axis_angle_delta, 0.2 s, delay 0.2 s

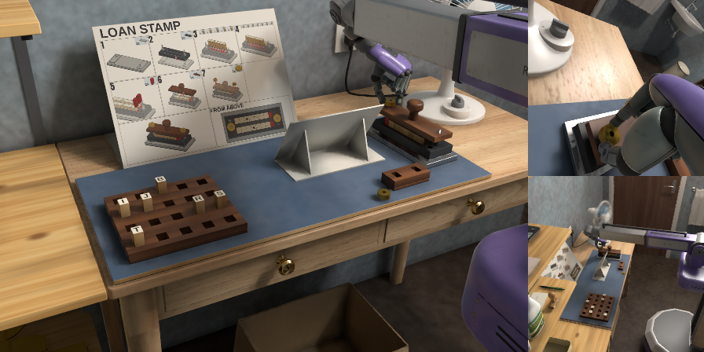R 784 -159 97, 0 -1 -100, -66 -75 0, 4, tips 15 30 122, 16 65 123, 7 33 70, -8 29 64, -17 31 57. Base. Camera -188 558 566, 80 -33 -50, -38 -93 1

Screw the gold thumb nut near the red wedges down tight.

position: 0.0 0.0 0.0; rotation: 0.07 0.02 1.00 8.3; gripper: 0.3; thumb: 0.0 -0.1 0.0; index: 0.0 0.0 0.0; middle: 0.0 0.0 0.1; ring: 0.1 0.0 0.0; little: 0.1 0.0 0.1
base: 0.0 0.0 0.0
